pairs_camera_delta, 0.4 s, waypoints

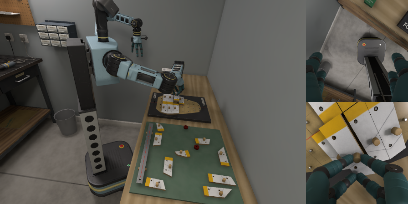R 185 -74 1250, 4 78 63, -80 -35 49, 9, tips 19 -12 131, 19 13 132, -19 5 131, -19 -8 131. L -132 -402 1341, -5 84 53, 40 51 -76, 112, tips 19 66 131, 19 -66 131, -19 -66 131, -19 66 131. Base. Camera 678, 5 -84 -54

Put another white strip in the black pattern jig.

R: position x=-2 y=+16 z=+9 rotation rx=-0.9 ry=-1.3 rz=+0.1 grip=-9 thumb thumb_x=+0 thumb_y=+4 thumb_z=-2 index index_x=+0 index_y=-6 index_z=-2 middle middle_x=+0 middle_y=-4 middle_z=-2 ring ring_x=+0 ring_y=+4 ring_z=-2 | L: position x=+0 y=+0 z=+0 rotation rx=+0.1 ry=+0.0 rz=+0.0 | base forward=+0 left=+0 turn_left=+0.0
